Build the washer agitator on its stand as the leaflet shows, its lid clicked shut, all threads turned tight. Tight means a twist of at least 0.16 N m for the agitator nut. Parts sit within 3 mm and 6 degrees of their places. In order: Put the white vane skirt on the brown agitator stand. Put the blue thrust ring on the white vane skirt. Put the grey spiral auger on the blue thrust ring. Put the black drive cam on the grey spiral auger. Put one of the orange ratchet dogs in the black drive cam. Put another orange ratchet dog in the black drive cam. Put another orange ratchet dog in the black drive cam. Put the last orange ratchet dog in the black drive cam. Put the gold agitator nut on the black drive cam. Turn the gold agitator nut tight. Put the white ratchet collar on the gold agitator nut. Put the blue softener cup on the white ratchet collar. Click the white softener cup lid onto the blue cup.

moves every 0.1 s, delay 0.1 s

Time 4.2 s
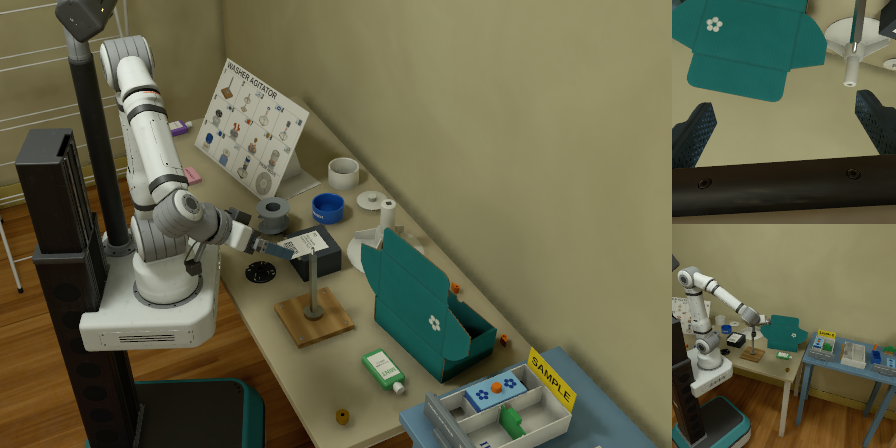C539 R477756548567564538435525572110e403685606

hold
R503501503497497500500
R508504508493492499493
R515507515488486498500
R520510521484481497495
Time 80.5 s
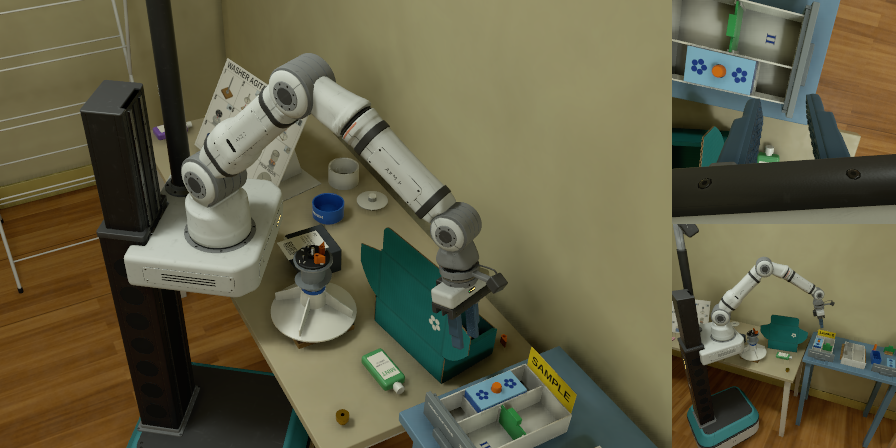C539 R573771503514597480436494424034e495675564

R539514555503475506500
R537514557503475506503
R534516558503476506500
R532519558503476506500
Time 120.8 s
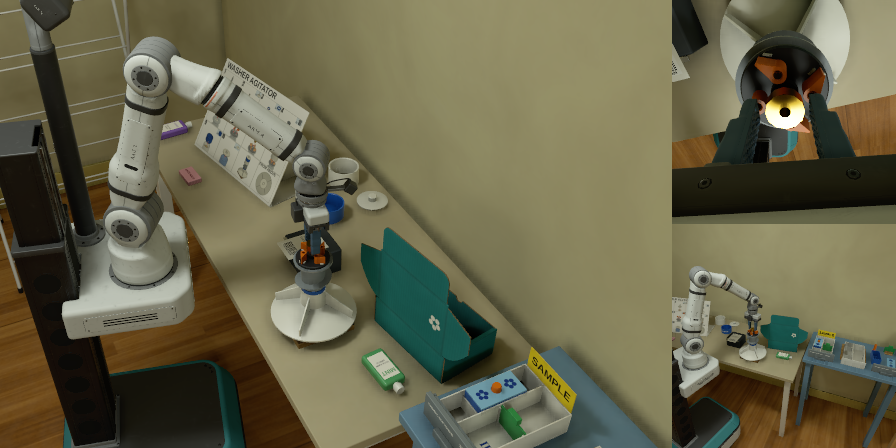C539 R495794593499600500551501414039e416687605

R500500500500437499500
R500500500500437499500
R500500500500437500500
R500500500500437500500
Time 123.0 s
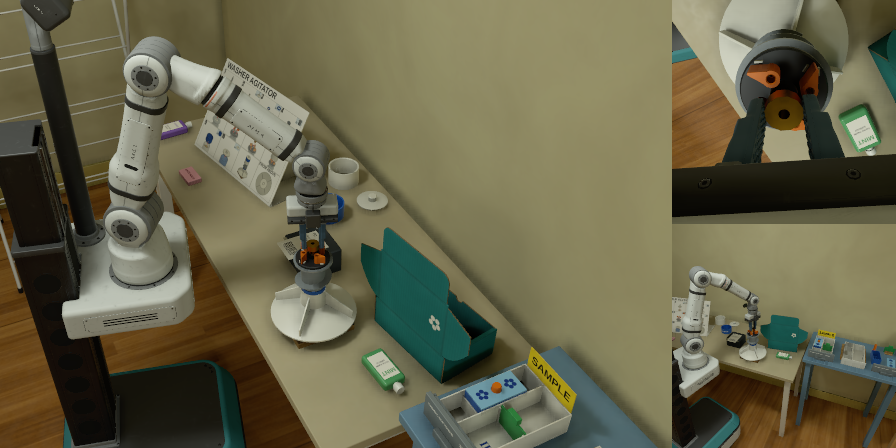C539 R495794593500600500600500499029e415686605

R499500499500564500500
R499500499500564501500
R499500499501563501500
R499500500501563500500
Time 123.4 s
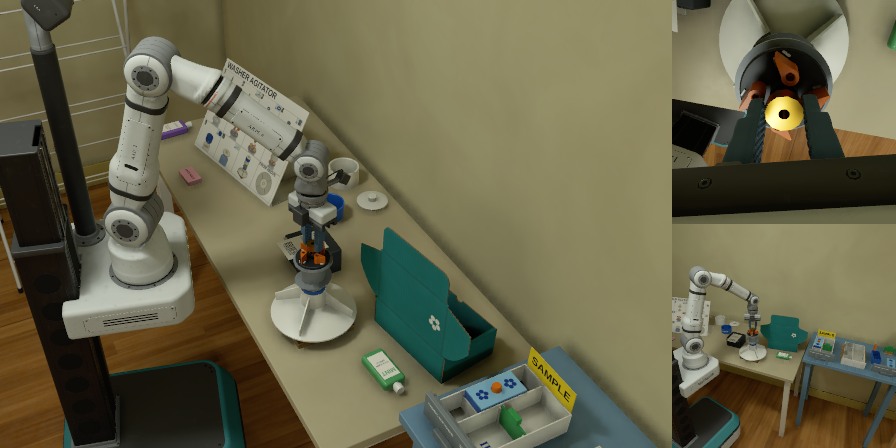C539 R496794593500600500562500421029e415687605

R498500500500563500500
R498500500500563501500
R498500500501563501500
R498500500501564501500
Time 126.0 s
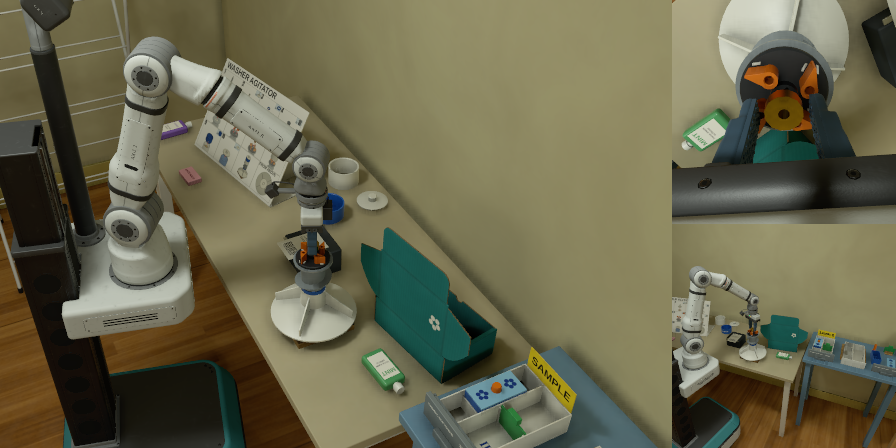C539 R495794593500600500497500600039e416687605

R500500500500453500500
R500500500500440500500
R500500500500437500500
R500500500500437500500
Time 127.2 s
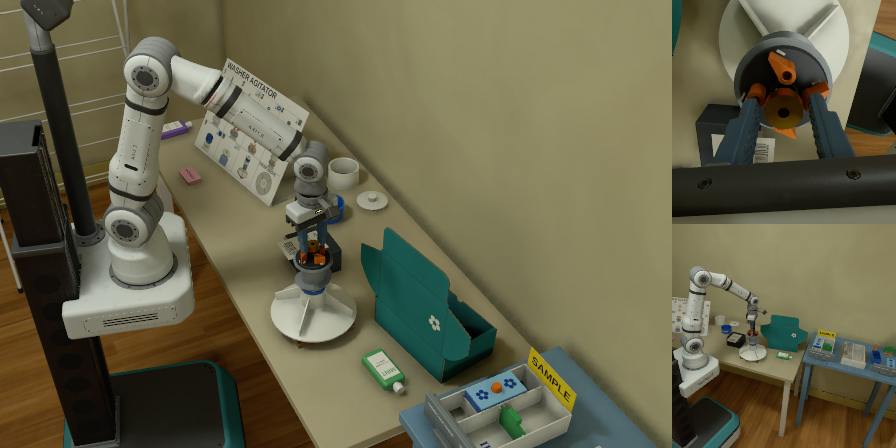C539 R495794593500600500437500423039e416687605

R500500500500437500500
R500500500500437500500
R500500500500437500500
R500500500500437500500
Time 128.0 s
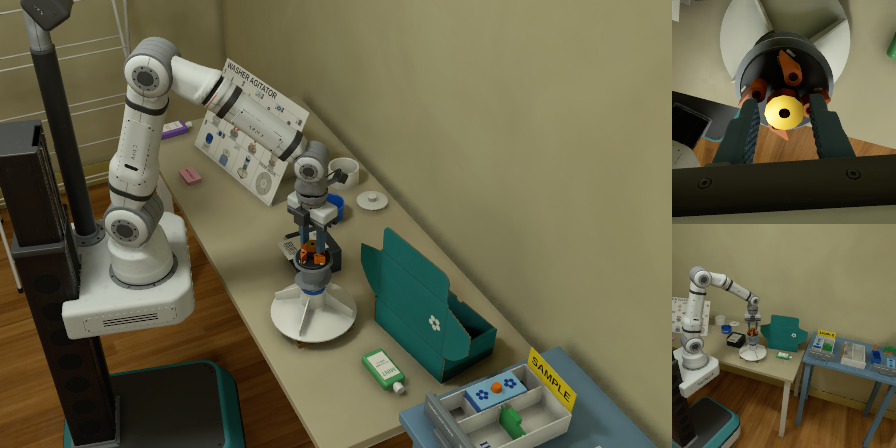C539 R495794593499600501583501444039e416687605

R500500500500437500500
R500500500499437500500
R500500500500437500500
R500499500500437499500
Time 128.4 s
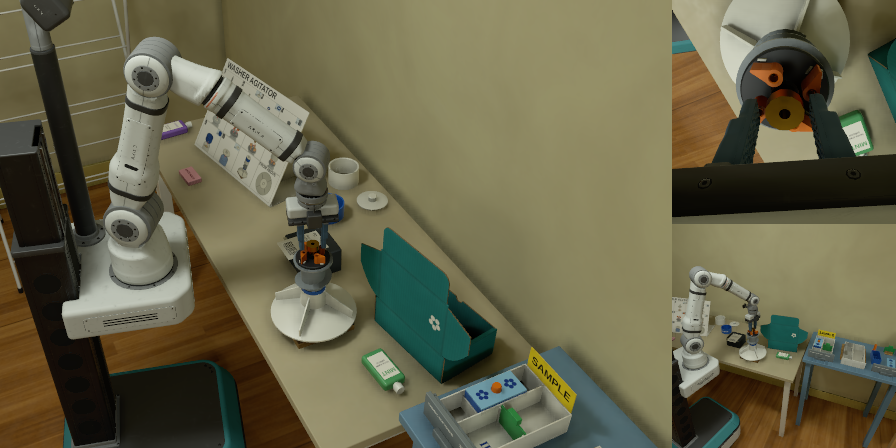C539 R495794593499600500596500528039e416687605

R500500500500441500479
R500500500500461500500
R500500500500484500500
hold
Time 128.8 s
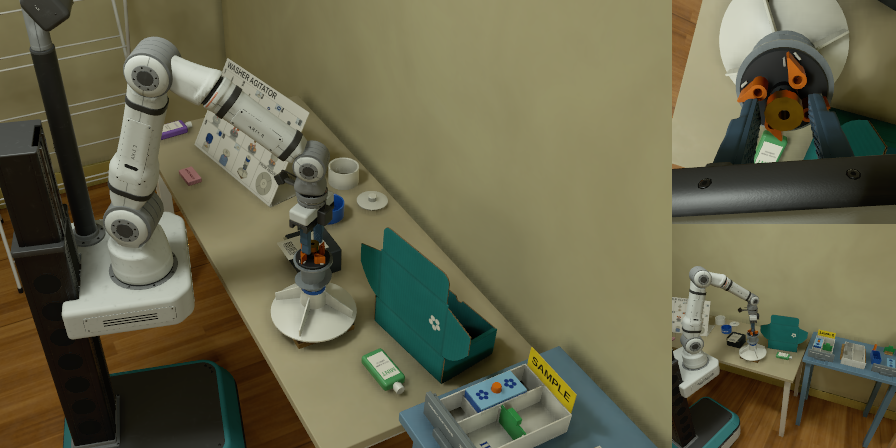C539 R495794593499600500550500587033e416687605

hold
hold
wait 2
R500500500500524500500
R500500500500549500500
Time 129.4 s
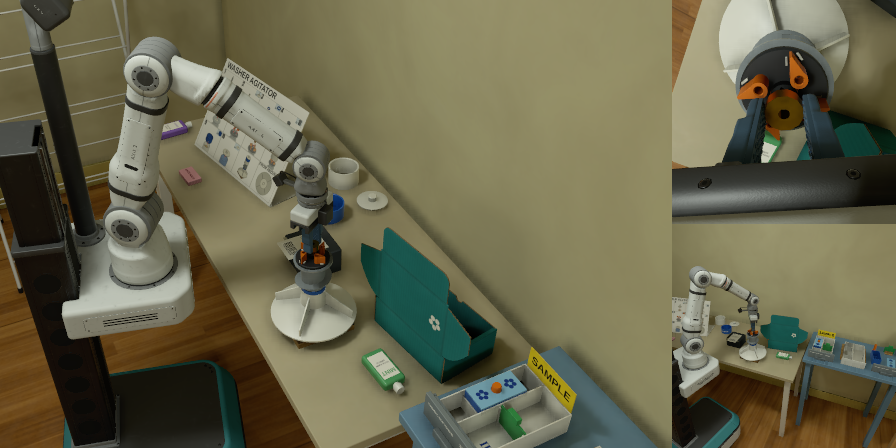C539 R495794593500600500548500588029e416687605

R500500500500562500500
R500500500500563500500
R500500500500563500500
R499500500500563500500
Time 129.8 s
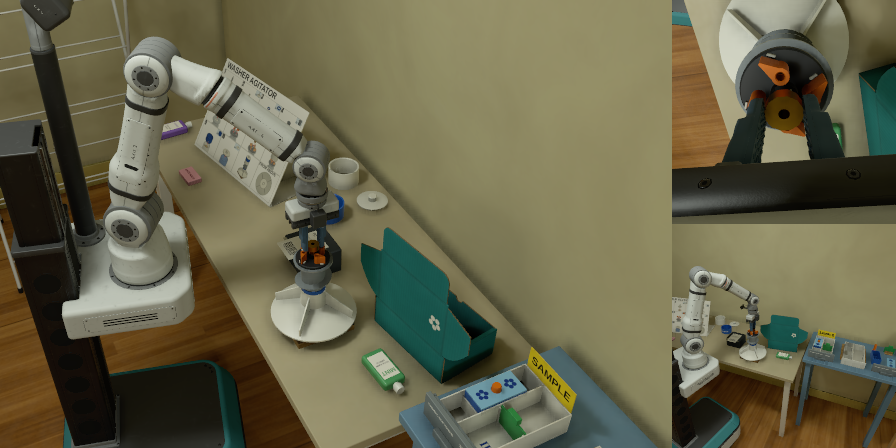C539 R495794593500600500598500520029e416687605

R499500500500563500500
R499500500500563500500
R499500500500563500500
R499500500500563500500
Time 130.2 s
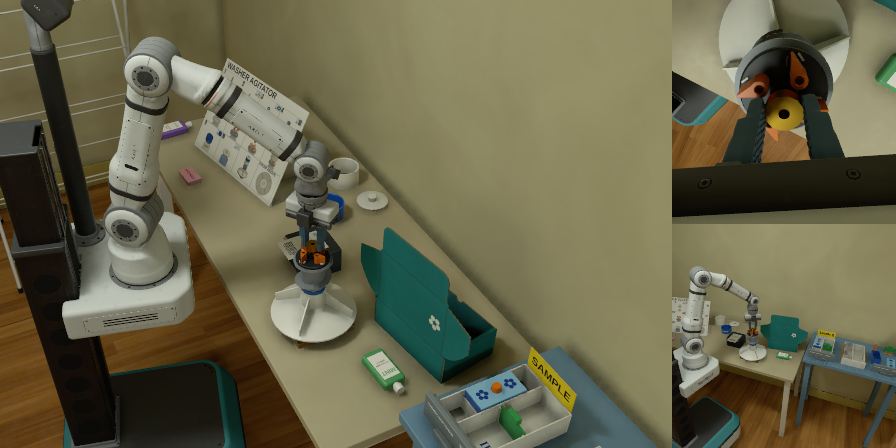C539 R495794593500600500584500446029e416687605

R499500500501564500500
R499500500501564500500
R499500500500563500500
R499500500501563501500
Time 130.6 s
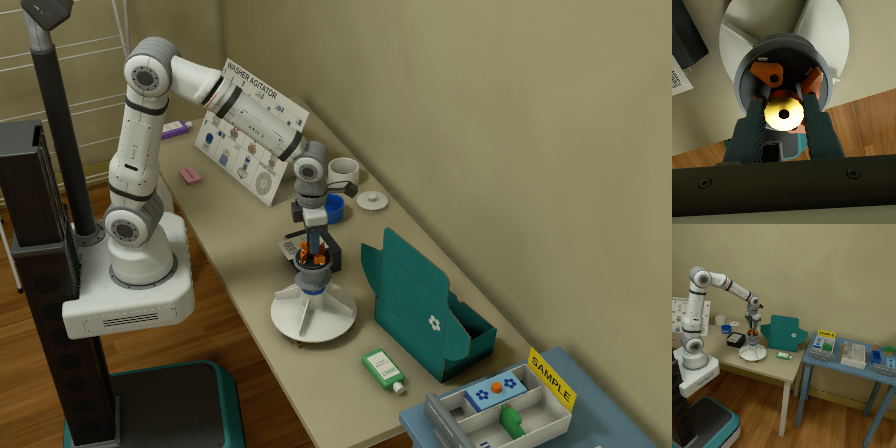C539 R496794593500600500500500400029e416687605

R499500500501563501500
R499500500501563500500
R499500501500563500500
R499500501500563500500
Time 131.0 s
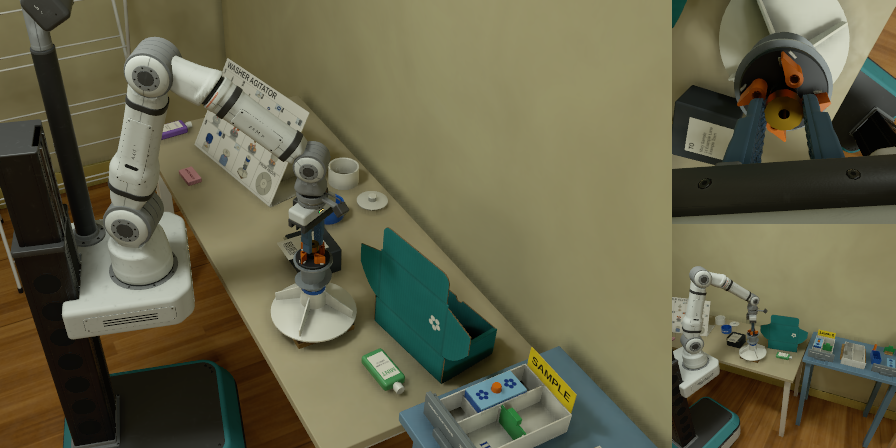C539 R495794593500600500430500428029e416687605

R499500501501563500500
R499500501501563500500
R499500501501564500500
R499500501501563500500
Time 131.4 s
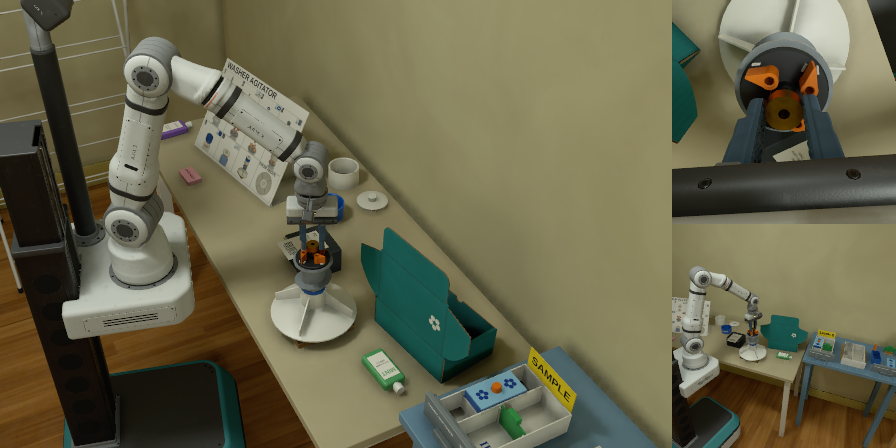C539 R495794593500600500402500519029e416687605

R499500501501563500500
R500500501501563500500
R500500501500563501500
R500500501500559501500
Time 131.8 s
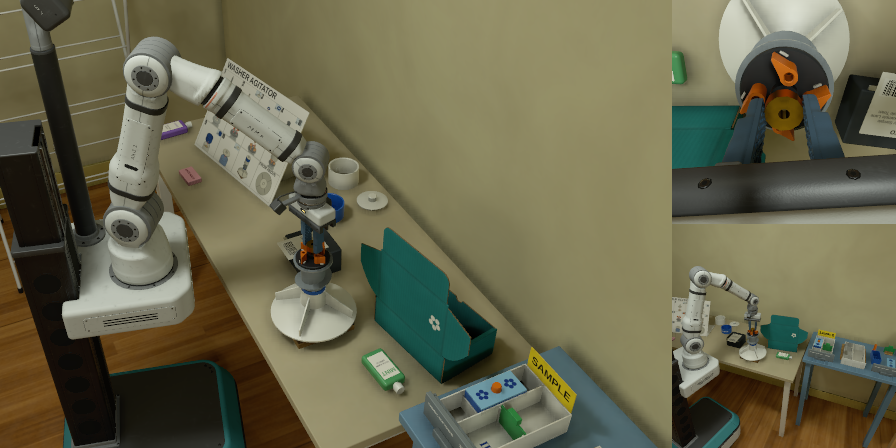C539 R495794593500600500444500583029e415687605

R500500501501539500500
hold
R500500500500503500500
hold
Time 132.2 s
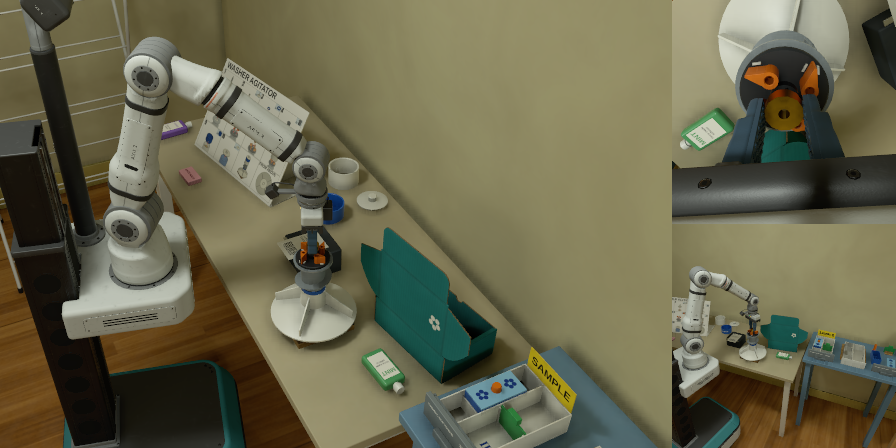C539 R495794593500600500496500600029e416687605

hold
R500500500500500500510
hold
hold
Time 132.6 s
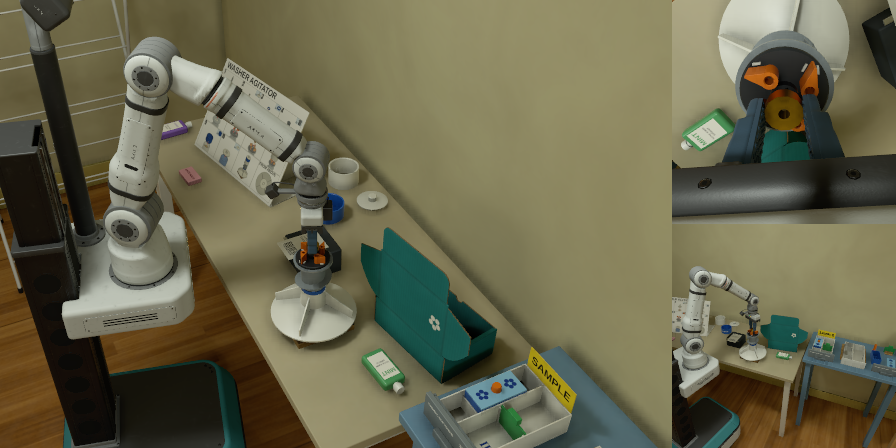C539 R495794593500600500497500600033e416687605

hold
R500500500500496500500
R500500500500475500500
R500500500500453500500
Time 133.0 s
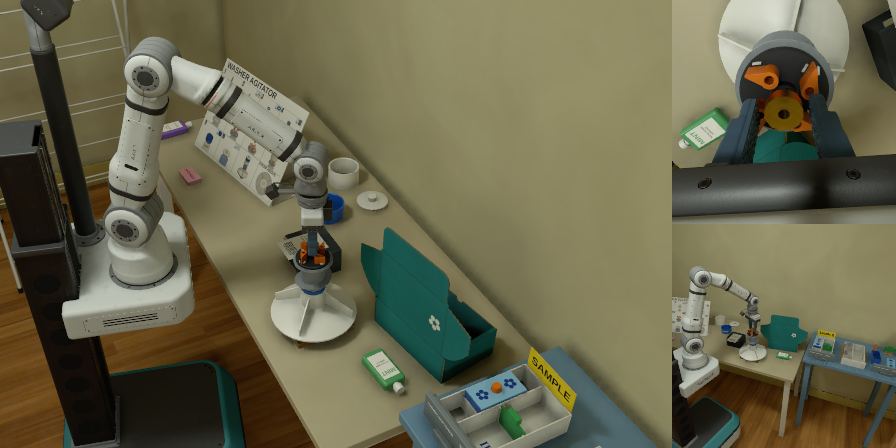C539 R495794593500600500492500600039e416687605

R500500500500440500500
R500499500500437500500
R500499500500437500500
R500500500500437500500
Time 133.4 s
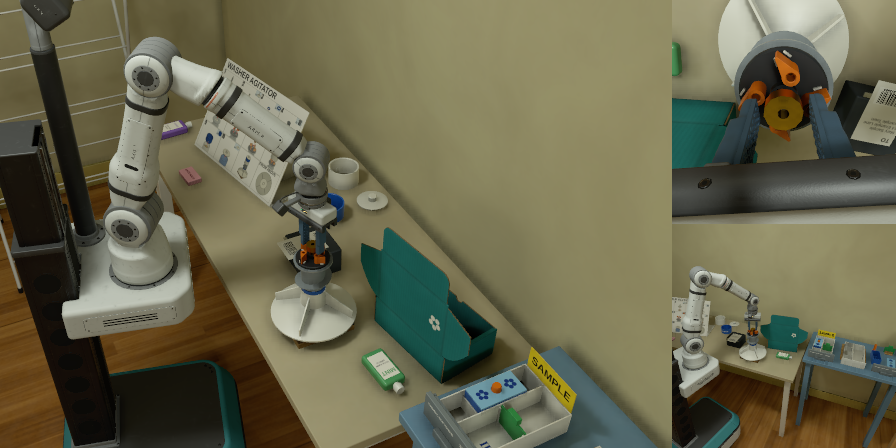C539 R495794593500600500421500561039e416687605

R500500500500437500500
R500500500500437500500
R500500500500437500500
R499500500500437500500
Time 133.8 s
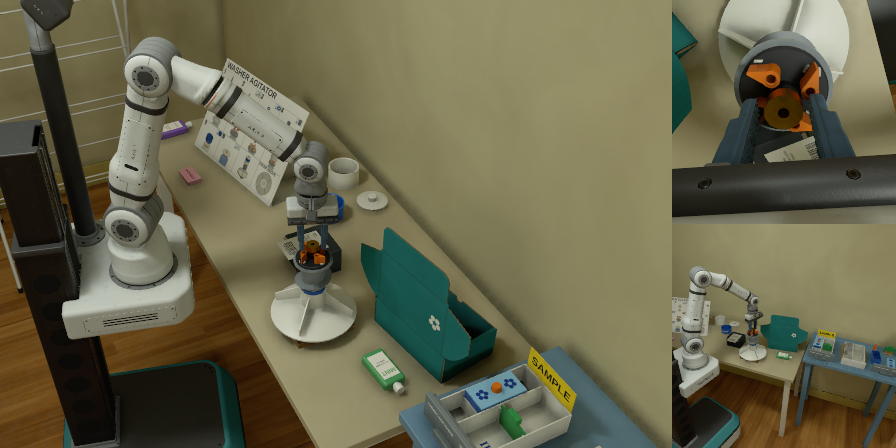C539 R495794593500600500402500478039e416687605

R500500500500437500500
R500499500500437500500
R500500500500437500500
R500500500500437500500
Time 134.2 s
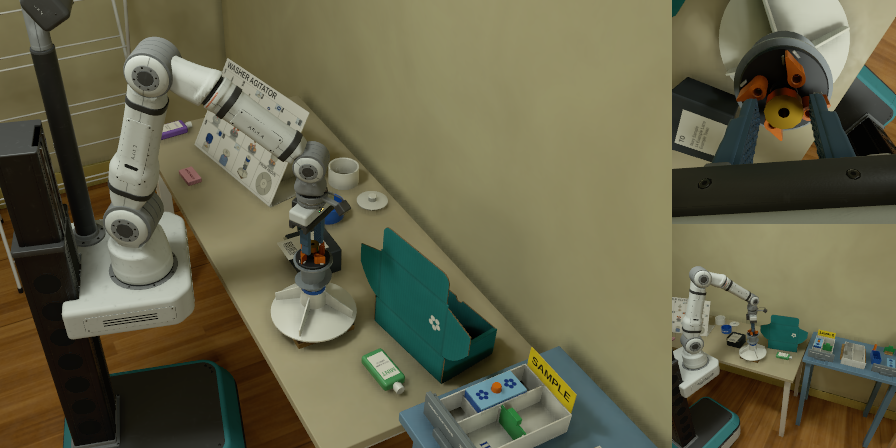C539 R495794593500600500455500411039e416687605

R500500500500437500500
R500500500500436500500
R500500500500436500500
R500500500500437500500
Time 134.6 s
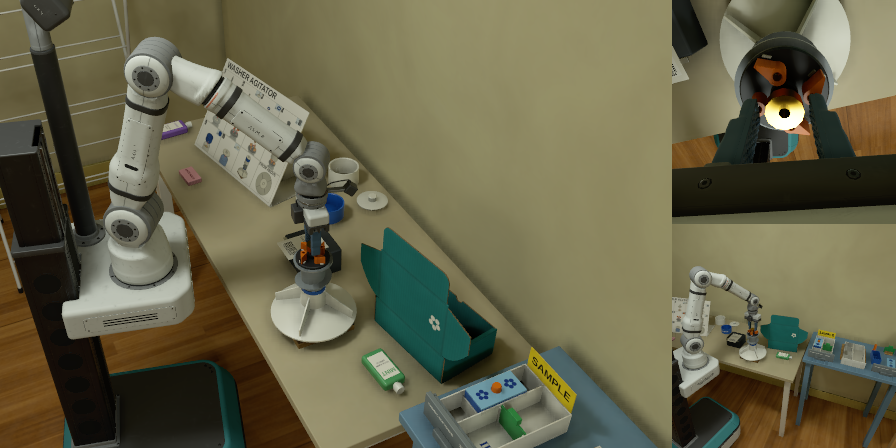C539 R495794593499600501551501414039e416687605

R500500500500437499500
R499500500500437499500
R499499500500437500500
R500499500499437500500
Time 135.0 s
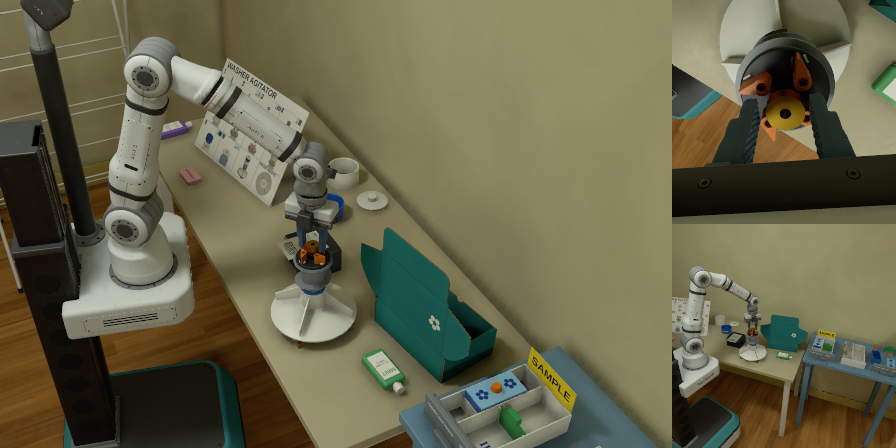C539 R495794593500600501597500474039e416687605

R501500500500437500500
R500500500500437500500
R500500500500437499500
R500500500500441499479
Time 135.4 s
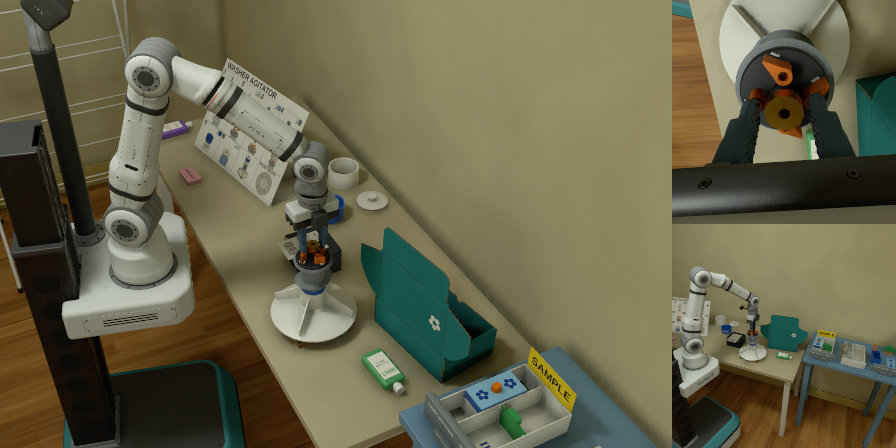C539 R495794593499600500581500558039e416687605

R499500500500461500500
hold
R500500500
hold
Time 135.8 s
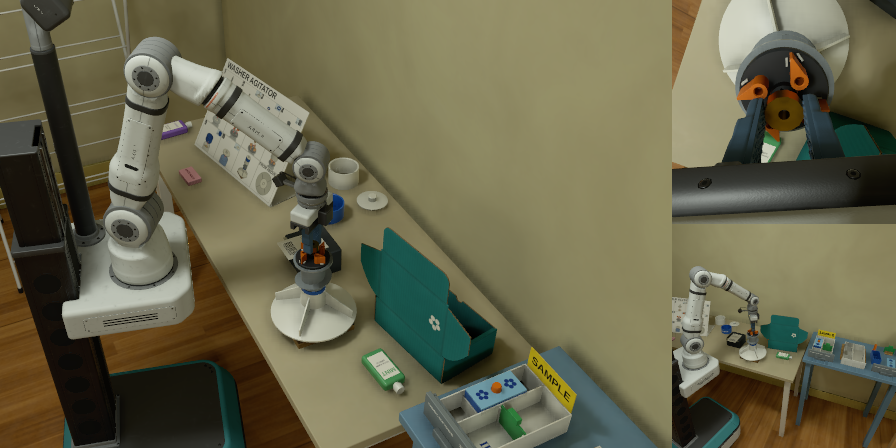C539 R495794593500600500547500588029e416687605

hold
R500500500500525500500
R500500500500549500500
R500500500500562500500
R500500500500563500500
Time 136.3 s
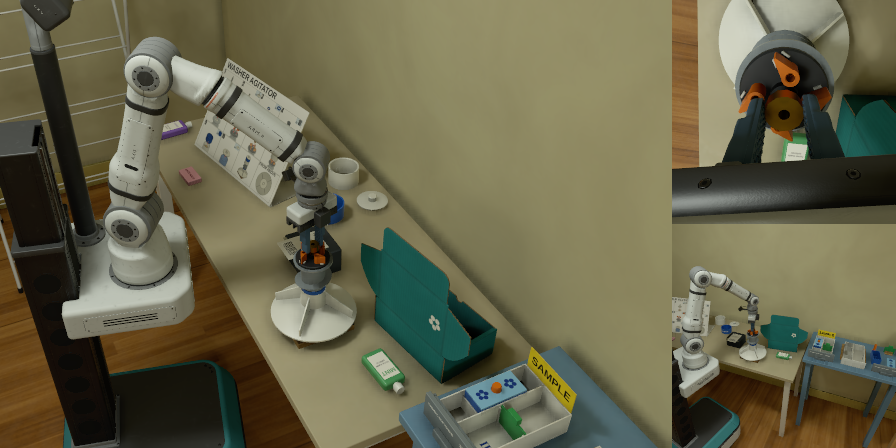C539 R495794593500600500586500551029e416687605

R500500499500563500500
R500500499500563500500
R499500499500563500500
R499500499500563500500
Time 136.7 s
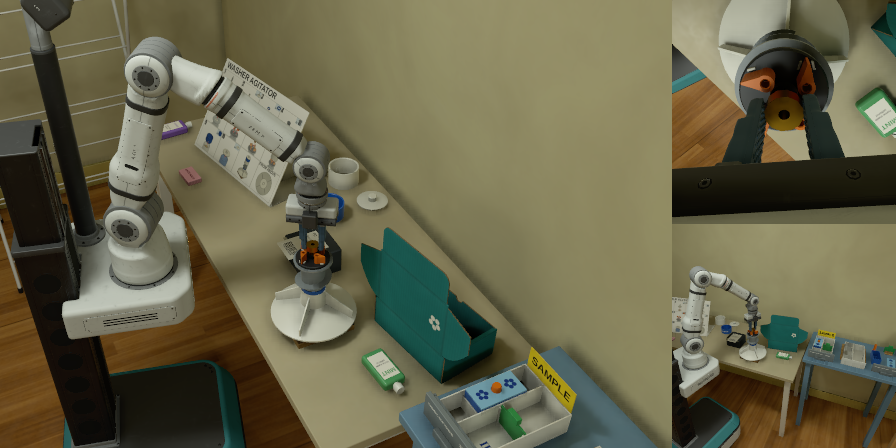C539 R495794593500600500597500476029e416687605

R499500499500563500500
R499500499500564500500
R499500500500564500500
R498500500501563501500
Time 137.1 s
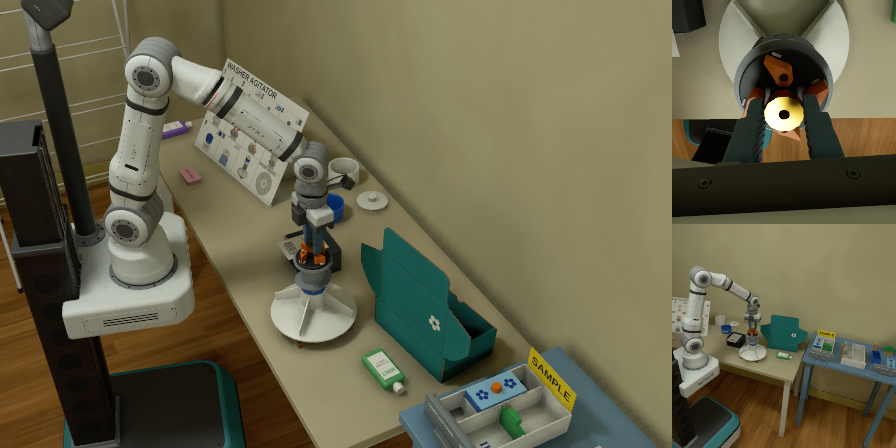C539 R496795593500600500533500405029e416687605

R498500500501563500500
R498500500500563500500
R498500500501563501500
R498500501501563501500
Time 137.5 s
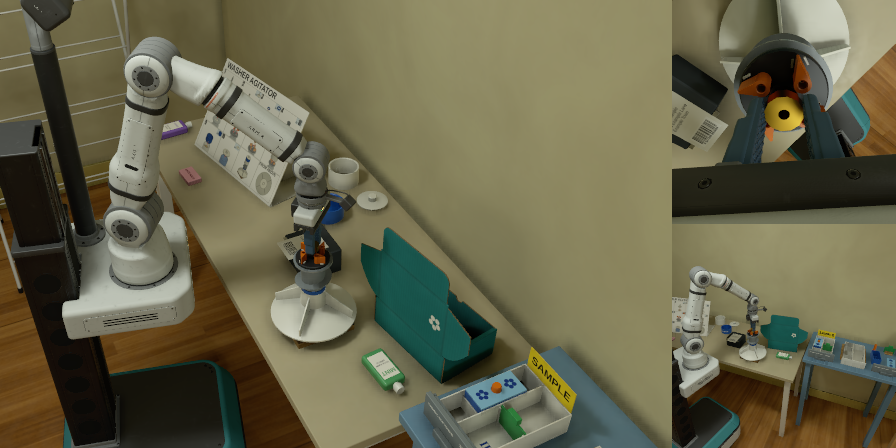C539 R496795593500600500448500415029e416687605

R498500501501563501500
R499500501500563500500
R499500501500564500500
R499500501501564500500
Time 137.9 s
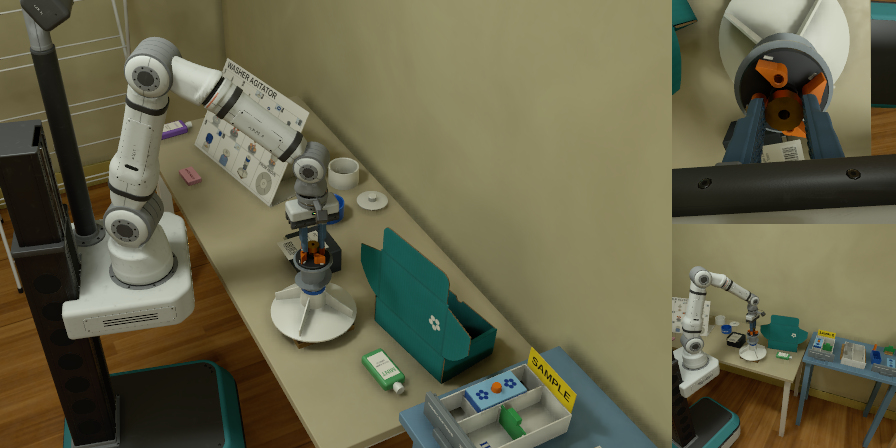C539 R495795593500600500403500476029e416687605

R499500501501563500500
R499500501501563500500
R499500501501563500500
R500500501501563500500
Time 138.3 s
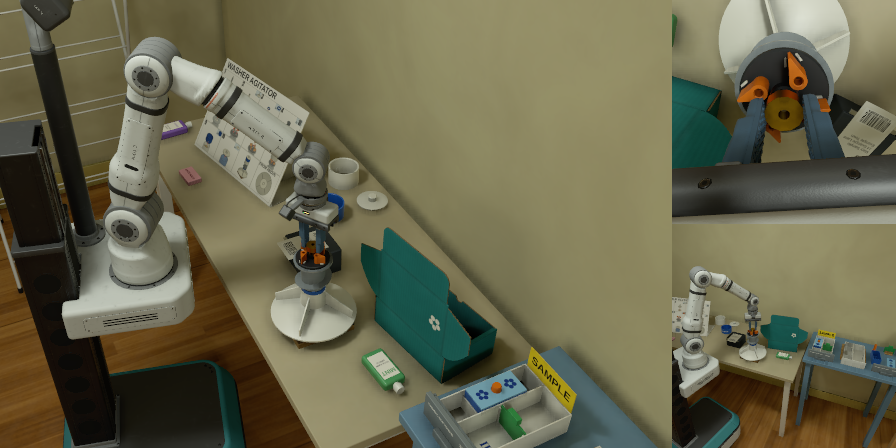C539 R495795593500600500420500560029e416687605

R500500501500563500500
R500500501500559500500
R500500501501539500500
hold
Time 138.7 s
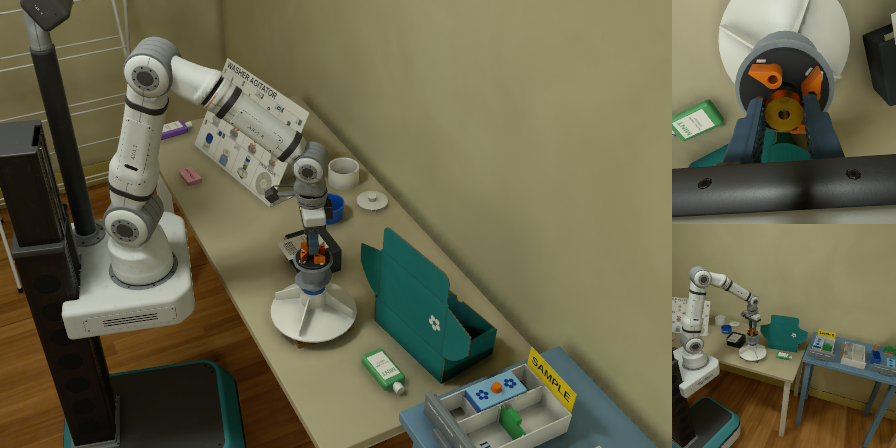C539 R495795593500600500491500600029e416687605

R500500500500503500500
hold
hold
R500500500501500500510
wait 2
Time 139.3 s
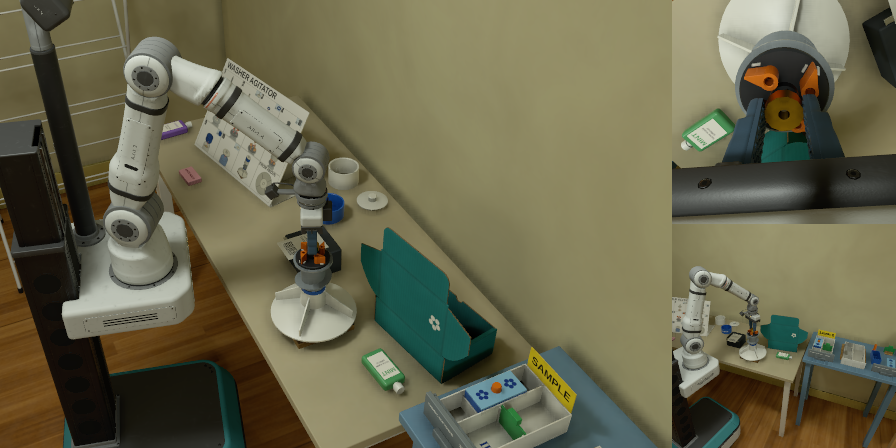C539 R495795593500600500497500600029e416687605

hold
R500500500500496500500
R500500500500475500500
R500500500499452500500
